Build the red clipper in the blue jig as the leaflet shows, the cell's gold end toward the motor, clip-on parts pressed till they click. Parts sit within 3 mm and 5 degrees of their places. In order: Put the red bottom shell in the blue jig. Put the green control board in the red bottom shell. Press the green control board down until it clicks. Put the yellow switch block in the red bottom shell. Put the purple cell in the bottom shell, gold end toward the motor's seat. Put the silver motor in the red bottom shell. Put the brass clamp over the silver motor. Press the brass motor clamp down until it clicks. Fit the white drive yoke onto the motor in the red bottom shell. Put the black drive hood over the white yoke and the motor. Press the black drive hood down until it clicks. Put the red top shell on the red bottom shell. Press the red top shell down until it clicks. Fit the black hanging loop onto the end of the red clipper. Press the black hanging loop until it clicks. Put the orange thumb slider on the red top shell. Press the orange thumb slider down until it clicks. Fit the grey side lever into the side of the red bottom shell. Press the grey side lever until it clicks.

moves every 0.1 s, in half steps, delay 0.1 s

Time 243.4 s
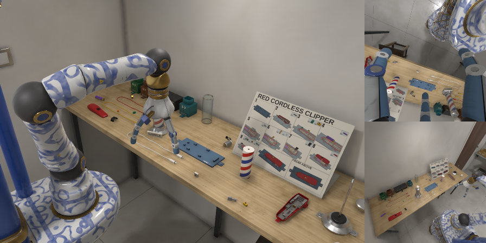C531 R487639450500600500434500575142t500418647i571541647m429541647e422584402

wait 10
R507500497500506500500t500506500i495497500m505497500
R519500494500514500500t500512500i490494500m510494500
R545500484500530500500t500511500i490494500m510494500
R569500474500548500500t500509499i491495499m509495499
R587502468500562500500t500506500i491495500m509495500e537480566
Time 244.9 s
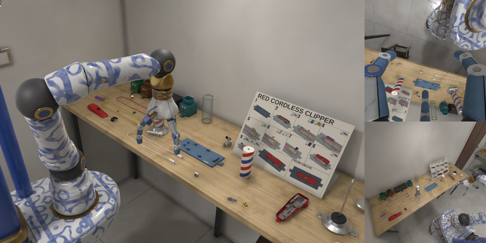C531 R492639448499600501443499582126t500429647i561535647m439535647e423582406

R597506465498570499500t500505500i490495500m510495500e558490554
R602522461498572496500t500506500i490494500m510494500e576510520
R605546460499572497500t500507500i490494500m510494500e586528491
R605572460499574497500t500508500i490494500m510494500
R605592460499574497500t500508500i496498500m504498500
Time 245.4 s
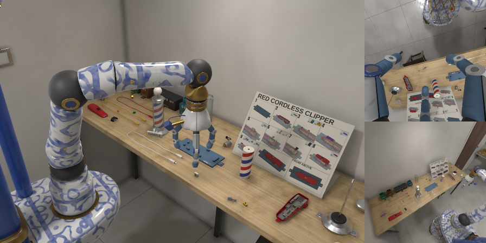C531 R517644439499600501502499600097t500439647i547527647m453527647e440583414

R604602462499574497500t500508500i496498500m504498500
R602604461498574499500t500508500i496498500m504498500
R604604462497574498500t500508500
R603604464498572496500t500508499i486491497m514492497e591594484
R601606462499572497500t500501500i499499500m501499500e591610484
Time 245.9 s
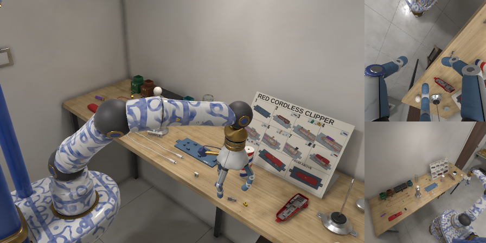C531 R545670428498600500565501576077t500452647i539523647m460523647e466600410

R596606462499570497500t500501500e583614499
R578598471498556496500e565598511
R555586480498542496500e548576516
R530558489499524497500
R512532496
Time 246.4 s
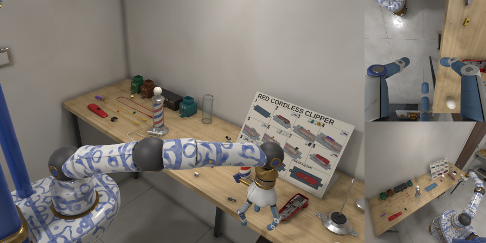C531 R567696420499600500595501531072t500455647i538522647m462522647e486627411

hold
hold
R500500500
hold
hold
B504500500
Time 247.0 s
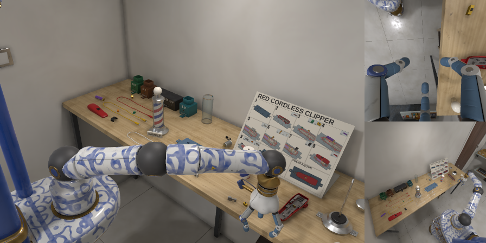C531 R569700420500600500596500527072t500455647i538522647m462522647e487630411

B511500500
B519501500
B526501500
B533501500
B538501499
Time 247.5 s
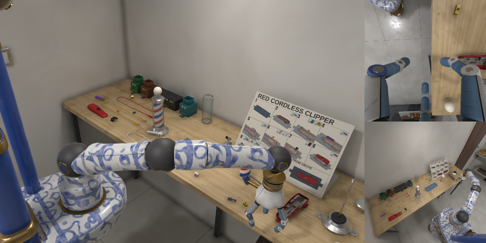C531 R575700426500600500596500527072t500455647i538522647m462522647e493630416

B541502499
B543502500
B544502500
B544502499
B542502499
